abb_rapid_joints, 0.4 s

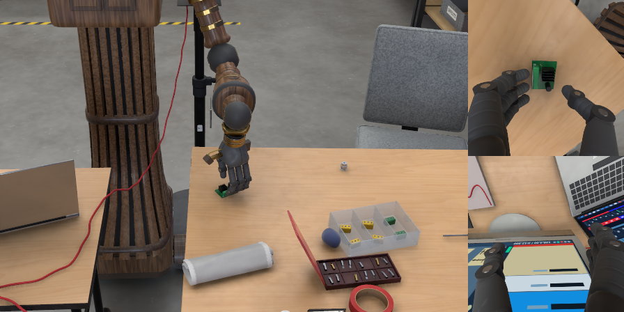R joints 47 22 58 16 -107 -102, 661 -453 236, 0 0 -100, 0 100 0, 126, tips 0 -75 145, 23 74 147, 0 74 147, -23 74 147. L joints 9 19 85 22 -101 27, 470 358 36, -11 -6 -99, -88 -46 12, 50, tips 0 34 145, 23 -33 146, 0 -33 146, -23 -33 146. Torso joints 830. Camera 1901 248 1085, -83 7 -56, 7 100 3
T_ROB_R: MoveAbsJ [47.1,22.4,58.2,15.7,-106.8,-102.1], vmax, fine, tool0;
T_ROB_R: g_MoveTo 126.1;
T_ROB_R: Set_thumb [0.0,-75.3,145.1];
T_ROB_R: Set_index [23.0,73.6,146.7];
T_ROB_R: Set_middle [0.0,73.6,146.7];
T_ROB_R: Set_ring [-23.0,73.6,146.7];
T_ROB_L: MoveAbsJ [8.7,18.9,85.3,22.0,-100.5,26.8], vmax, fine, tool0;
T_ROB_L: g_MoveTo 49.9;
T_ROB_L: Set_thumb [0.0,34.2,144.7];
T_ROB_L: Set_index [23.0,-33.4,146.4];
T_ROB_L: Set_middle [0.0,-33.4,146.4];
T_ROB_L: Set_ring [-23.0,-33.5,146.4];
Set_torso [829.5];

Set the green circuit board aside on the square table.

T_ROB_L: MoveAbsJ [9.8,16.4,82.6,19.3,-99.0,26.1], vmax, fine, tool0;
T_ROB_L: g_MoveTo 50.7;
T_ROB_L: Set_thumb [0.0,35.1,144.7];
T_ROB_L: Set_index [23.0,-33.8,146.4];
T_ROB_L: Set_middle [0.0,-33.8,146.4];
T_ROB_L: Set_ring [-23.0,-33.8,146.4];
